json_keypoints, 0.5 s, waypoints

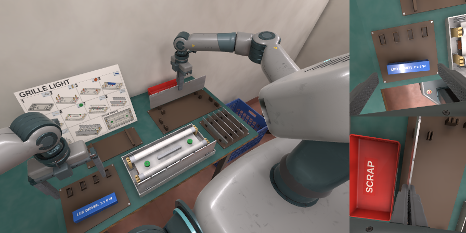R 721 -226 109, 0 0 -100, -100 -3 0, 3. L 394 344 166, 0 0 -100, 0 -100 0, 128. Base. Camera 54 221 734, 57 -37 -73, -51 -86 3
{"right": {"points": [721.1, -225.6, 228.7, 732.0, -225.3, 108.7, 709.5, -226.1, 108.7]}, "left": {"points": [394.6, 344.0, 286.5, 394.4, 269.8, 166.6, 394.4, 417.8, 166.3]}, "base": [0.0, 0.0, 0.000]}

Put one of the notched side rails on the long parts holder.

{"right": {"points": [721.3, -225.6, 203.0, 731.1, -225.3, 83.0, 711.1, -225.9, 83.0]}, "left": {"points": [394.5, 344.0, 286.4, 394.4, 269.8, 166.6, 394.5, 417.8, 166.3]}, "base": [0.1, 0.1, 0.000]}
